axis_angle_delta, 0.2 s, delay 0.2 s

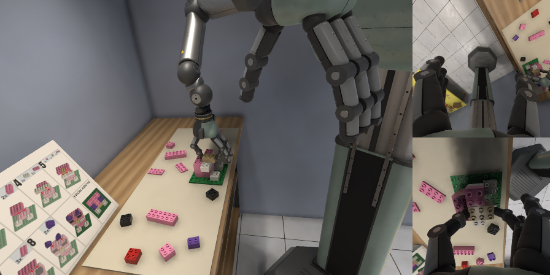R 257 -407 92, 0 0 -100, -61 79 0, 40, tips 0 -29 144, 23 78 145, 0 29 146, -23 78 145. L 439 51 453, 0 0 -100, 0 -100 0, 126, tips 0 76 145, 23 -74 147, 0 -74 147, -23 -74 147. Base. Camera 673 204 555, -50 -73 -46, -79 60 -11

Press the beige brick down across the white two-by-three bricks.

right position: 0.0 0.0 -0.3; rotation: 0.61 0.71 -0.36 0.2; gripper: 3.6; thumb: 0.0 -0.1 0.0; index: 0.0 0.1 0.0; middle: 0.0 0.0 0.1
left position: 0.1 -0.1 0.0; rotation: 0.08 0.99 -0.07 0.1
base: 0.0 0.0 0.0
